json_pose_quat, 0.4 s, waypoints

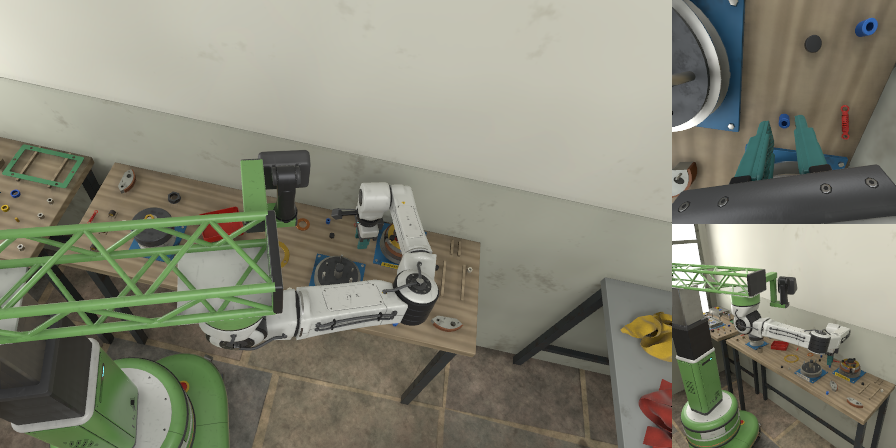R 689 340 41, 0 0 -100, 0 100 0, 26. Base. Camera 374 -378 1313, 16 52 -84, 98 -15 10
{"arm": {"position": [0.689, 0.340, 0.041], "rotation": [0.001, 0.000, -1.000, -0.001], "gripper": 0.026}, "base": [0.000, 0.000, 0.000]}

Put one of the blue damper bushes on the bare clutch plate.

{"arm": {"position": [0.690, 0.341, 0.017], "rotation": [0.000, 0.000, -1.000, 0.000]}}
